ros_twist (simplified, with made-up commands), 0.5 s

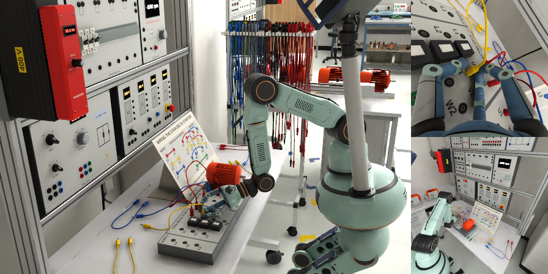R 430 323 73, 78 52 -34, 60 -78 19, 19, tips 0 -34 146, 7 4 147, -8 5 147. Base. Camera -65 1580 881, 33 -87 -36, -94 -34 -3

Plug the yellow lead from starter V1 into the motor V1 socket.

twist: {linear: {x: -0.031, y: -0.026, z: 0.047}, angular: {x: 0.00, y: 0.01, z: 0.00}}
gripper: {position: 0.019}
thumb: {thumb_x: 0.000, thumb_y: 0.000, thumb_z: 0.000}
index: {index_x: 0.000, index_y: 0.000, index_z: 0.000}
middle: {middle_x: 0.000, middle_y: 0.000, middle_z: 0.000}
cmd_vel: {linear: {x: 0.000, y: 0.000}, angular: {z: 0.000}}
